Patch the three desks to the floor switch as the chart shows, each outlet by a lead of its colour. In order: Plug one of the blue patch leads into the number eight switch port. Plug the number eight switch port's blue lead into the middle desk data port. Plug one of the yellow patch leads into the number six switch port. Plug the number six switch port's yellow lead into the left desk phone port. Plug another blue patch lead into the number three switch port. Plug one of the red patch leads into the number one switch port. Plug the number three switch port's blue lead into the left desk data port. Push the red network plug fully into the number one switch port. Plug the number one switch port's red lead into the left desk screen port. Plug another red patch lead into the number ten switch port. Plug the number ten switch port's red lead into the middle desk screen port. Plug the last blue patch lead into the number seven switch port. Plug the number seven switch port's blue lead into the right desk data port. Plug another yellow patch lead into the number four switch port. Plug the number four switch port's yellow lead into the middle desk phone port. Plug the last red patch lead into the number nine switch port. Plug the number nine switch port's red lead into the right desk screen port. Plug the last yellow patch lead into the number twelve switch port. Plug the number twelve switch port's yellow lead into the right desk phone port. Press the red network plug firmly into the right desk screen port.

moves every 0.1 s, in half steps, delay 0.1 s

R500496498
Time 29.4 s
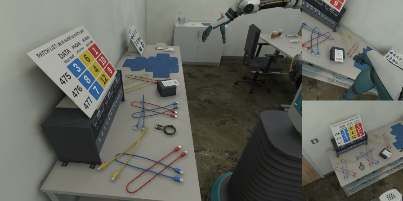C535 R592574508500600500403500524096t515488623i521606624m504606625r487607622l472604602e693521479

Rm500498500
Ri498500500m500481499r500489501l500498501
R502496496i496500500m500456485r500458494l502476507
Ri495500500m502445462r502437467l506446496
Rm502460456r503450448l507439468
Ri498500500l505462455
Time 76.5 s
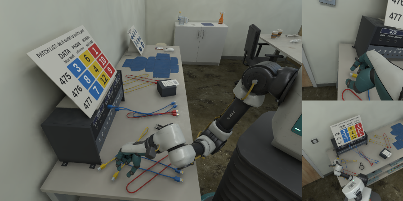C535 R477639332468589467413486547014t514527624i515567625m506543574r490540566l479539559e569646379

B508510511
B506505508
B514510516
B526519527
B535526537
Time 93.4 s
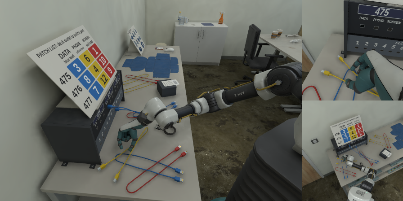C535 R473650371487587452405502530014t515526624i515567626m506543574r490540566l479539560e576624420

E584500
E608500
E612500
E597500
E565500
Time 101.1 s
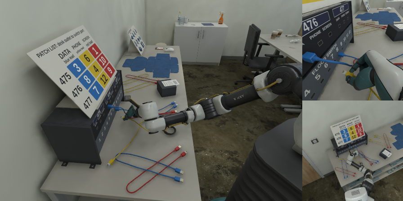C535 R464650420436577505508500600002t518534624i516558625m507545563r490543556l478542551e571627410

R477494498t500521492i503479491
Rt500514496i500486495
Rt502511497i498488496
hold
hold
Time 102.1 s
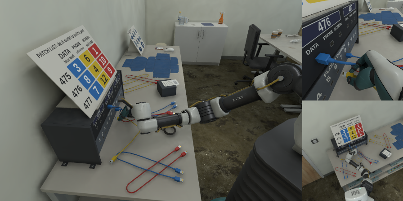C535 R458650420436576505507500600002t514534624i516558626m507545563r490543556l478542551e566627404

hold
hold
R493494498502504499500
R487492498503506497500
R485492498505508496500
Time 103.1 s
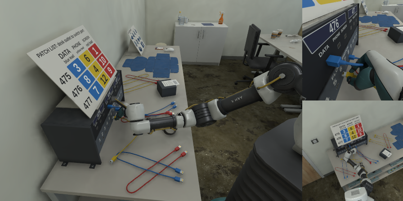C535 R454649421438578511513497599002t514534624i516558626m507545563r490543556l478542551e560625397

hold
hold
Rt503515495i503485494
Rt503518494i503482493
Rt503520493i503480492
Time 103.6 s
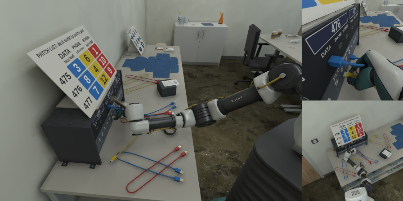C535 R453649421438578511513497599002t514534624i516558626m507545563r490543556l478542551e559625396

R498496499500502500500t504528489i505473487
R491496496500506500500t503521493i504479492
R484498496500508500500t503517495i503483494
R482500495500508500500t505520493i504480492
R482500495t505523491i505475489
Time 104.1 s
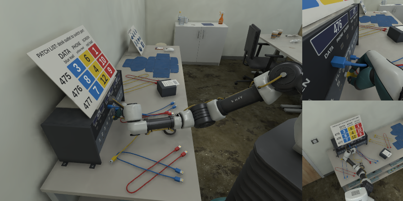C535 R452649421439578513517497599001t512536624i516559626m507545563r490543556l478542551e557623393

R480500495501502502500t506525490i504472487
R479500498t507526489i503469485
R480502497t510529487i507467483
R480502497
hold
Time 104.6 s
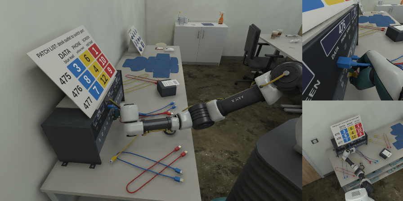C535 R450648420439578515520496598000t507538623i516559626m507545563r490543556l478542551e554621389

R487500498t511528488
R491500498501496502500
R496500499
R496500499500496500500
R493500498
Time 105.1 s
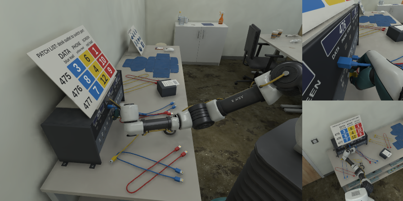C535 R450648420439578514519497598000t507538623i516559626m507545563r490543556l478542551e554622390

hold
hold
R498498499t511525489i506470485m500500501r500500501l500500501
R504496499t509511496i503484493m500501503r500499504l500500503
R515498500499494502500t507495500i500501498m500499508r500498508l500499505
R527500499497488503500t507494501i500504499m499499509r500499505l501498504
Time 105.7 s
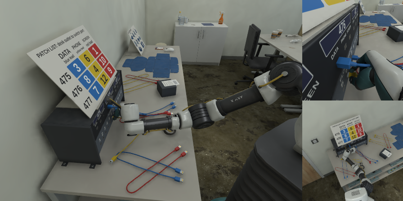C535 R450648421439578514518497598000t508537623i516559626m507545564r490542557l478542552e555622391

R537502500497484503500t506494501i499505500l500499503
R539500499497484503500t503496501m500499504r500500502
R525498501499490502500t500498501m500500502l500500502
R510498499t499500500i499500500r500500502
Rt499501500i500499500r500500502l501500502
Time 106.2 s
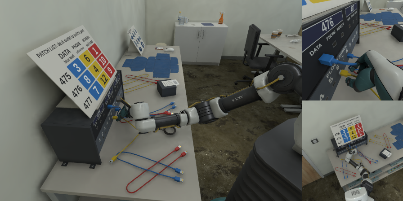C535 R457649420436577505507500600009t516529624i515564625m506543574r490541564l478540557e565627403

Rt500506500i501495500r500499502l501499502
Rt500505500
Rt500505500i501495500
Rt499505500i500494500
Ri500494500
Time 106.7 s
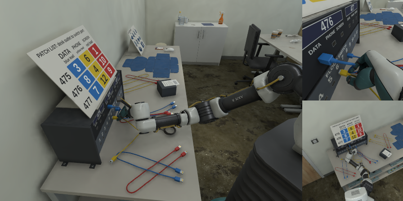C535 R457650420436577505507500600002t515535624i516560626m506544574r490540566l479539559e565627403

Rt500501500i501493500
Rt500499500i501492499
Ri501491498
Rt500504499i501493498
Rt501511497i502488496m500500499r500500499l500500499
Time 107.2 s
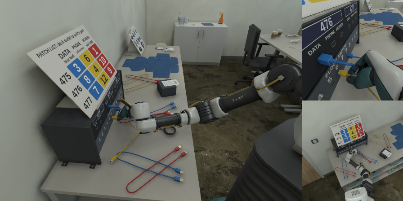C535 R457650420436577505507500600000t515534625i516555627m506544574r490540566l479539559e565627404

Rt502520493i504480492m500500497r500500497l500500497
Rt503528488i505473487l501500497
Rt503529488i505472487m500500497r500500497
R502496499t503529488m500500497r500500497l501501498
R502494501m500500497l501501498
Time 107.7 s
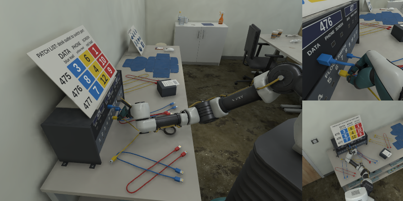C535 R457650421436577505507500600000t515536625i516553626m506544571r490540563l479539557e565627403

R496494501m500500497r500500497l500500498
R491494498m500500497l500500498
R486496496501502502500m500500497r500501497l500500498
R481496493501504502500m500500497l500501498
R479496492499504502500m500500497r500501498
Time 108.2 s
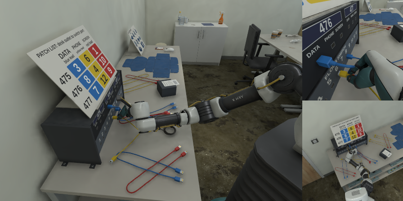C535 R457649421436577506508500600000t515537625i517553626m506544566r490540559l479540553e564626403

R479496492499504502500m500501498r500501498l500501499
R481498493500504500500l500501499
R479498493501504502500r500501499
R481498493r499501499
R479496493
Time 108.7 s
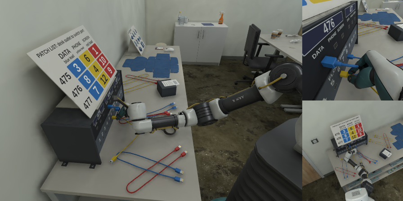C535 R455649421437577509514500599000t513538624i516553626m506545563r490542556l478541551e561625398

R480496495r500501499
R479496498i506471486
R479498500
R479500498
hold
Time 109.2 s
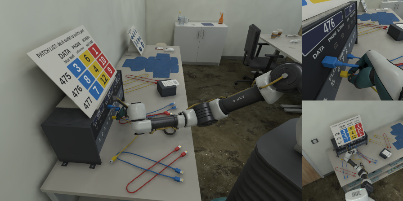C535 R455649421437577509514500599000t513538624i516553626m506545563r490543556l478542551e560625397

R480498495
R486498496499494502500
R491498498499492502500
R494498500
R493496498501496502500
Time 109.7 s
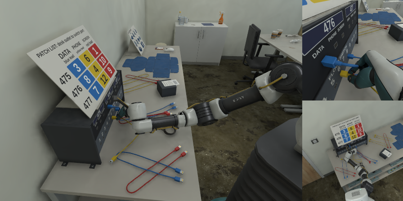C535 R455649421437577508512500599000t513538624i516554626m506545563r490543556l478542551e561625399

hold
hold
R497496497t505524490i505474488r500500501
R501496498500500500500t503511495i502487494m500499504r500499502l500500502
R504494499t502496499i499508500m500500507r500498506l500499503
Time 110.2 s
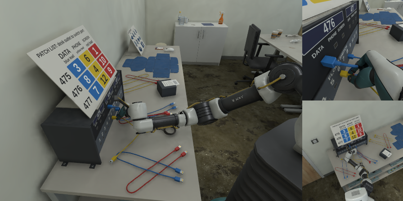C535 R455649421437577507511500599000t513538624i516554626m506545563r490543556l478542551e562626400

R506492498t502489500i499514500m500499510r500497507l501498507
R514488498t501488501i499512499r500499507
R526482497t500491501
R546474495t500497500i500502499r500500502l500500502
R560462493r500500501
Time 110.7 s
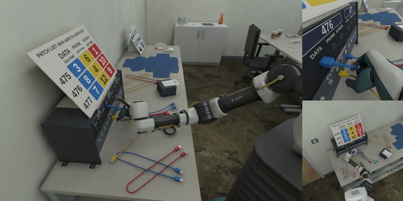C535 R458648420437577507511500599014t515526624i515567625m506544574r490540565l479539558e564626403

R565442486502494499500t500501500
R562422476504486499500
R551420460504474499500
R535430448504466499500
R521448442504462499500
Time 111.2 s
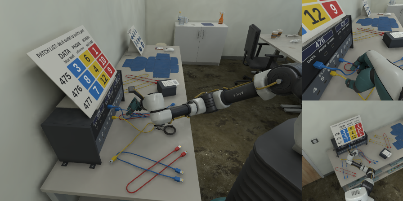C535 R472633416436577503502498600014t515527624i515567625m506544574r490540566l479539559e573622420

R509464439503460497500
R500484442503460497500
R492498444501460498500
R487514448499460498500
R482526451498460499500
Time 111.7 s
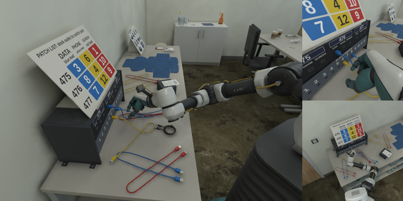C535 R474627401440578483468495595013t515527624i515567625m506544574r490540566l479539559e575616427

R478538459498462499500
R478546459498460499500
R478552461496460499500
R479558462496460499500
R480566466496462501500
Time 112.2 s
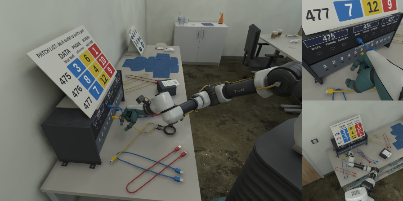C535 R469637389451579462437498578013t515527624i515567625m506544574r490540566l479539559e577619427

R483572470494462502500
R488572479494470502500
R492564488496482501500
R498548492
R503532495501498502500
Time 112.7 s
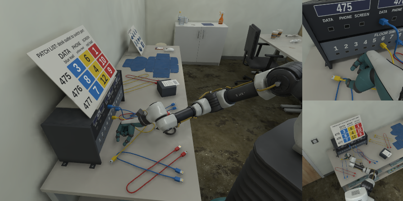C535 R466655382463577447418500557013t515527624i515567625m506544574r490540566l479539559e580625422

R504514499
hold
hold
hold
R485508475
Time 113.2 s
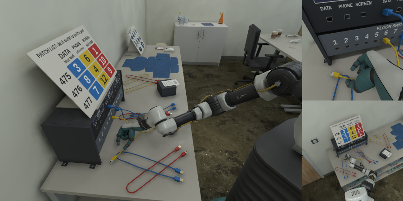C535 R466659382463576447417500556013t515527624i515567625m506544574r490540566l479539559e581628419

R467520451
R464528440
R471528450502500501500t500502500i500498500
R485524471t500505499i500497500
R495516491t500504500
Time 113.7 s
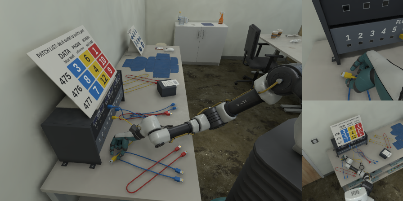C535 R459666371463577447417499556012t515528624i516566625m506544574r490540566l479539559e576634403

R502508501t500504500i500497500
Ri500497500
R504502499t499504500i500497500
Rt498504500i500496500
Rt498504500
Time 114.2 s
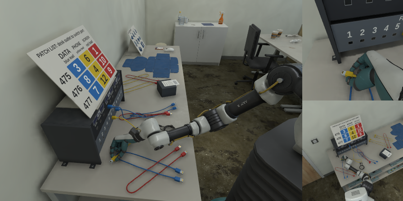C535 R458667371463576447417499556005t517533624i516562625m506544574r490540566l479539559e576635400

Rt498504500i500496500
Rt498504499i500497499
R500500500t499512496i502489496m500500498r500500498l500500498
R500494500t500520492i503482492m500500497r500500497
R502480499t501523490i504479491m500500497l501500497
